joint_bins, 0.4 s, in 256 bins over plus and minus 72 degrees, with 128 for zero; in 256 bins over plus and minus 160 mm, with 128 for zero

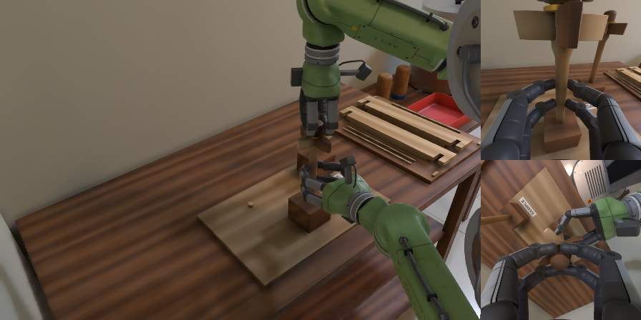R joints -41 15 80 14 53 -138 -63, 462 140 1034, 0 0 -100, -92 39 0, 2, tips 19 -11 130, 18 7 131, -18 7 131, -18 -8 130. L joints -23 -36 3 118 103 28 -24, 459 140 926, 98 0 -21, 0 -100 0, 12, tips 18 14 147, 18 -14 146, -18 -14 146, -18 14 146. Torso joints 752. Base. Camera -97 543 1466, 74 -31 -59, -42 -91 -5

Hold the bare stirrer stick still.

128 128 127 129 127 129 208 1 128 128 128 128 128 128 128 128 128 128 128 128 128 128 128 127 127 128 130 0 128 128 128 128 128 128 128 128 128 128 128 128 130 128 128 128
